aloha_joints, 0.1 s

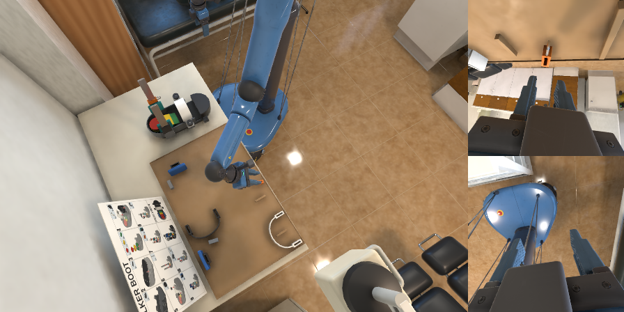R joints 1 -46 140 0 -94 -1, 166 -215 104, 0 0 -100, 0 -100 0, 72. L joints 36 22 64 -38 -108 -64, 333 562 76, -63 27 -73, -40 -92 1, 30. Torso joints 755. Base. Camera 543 766 1121, -16 -30 -94, -86 50 -1
[0.628, 0.390, 1.113, -0.666, -1.880, -1.123, 0.31, 0.011, -0.800, 2.448, 0.003, -1.646, -0.009, 0.77, 0.755, 0.000, 0.000, 0.000]

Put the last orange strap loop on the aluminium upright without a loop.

[0.647, 0.414, 1.071, -0.665, -1.879, -1.087, 0.32, 0.015, -0.799, 2.447, 0.002, -1.647, -0.014, 0.77, 0.755, 0.000, 0.000, 0.000]
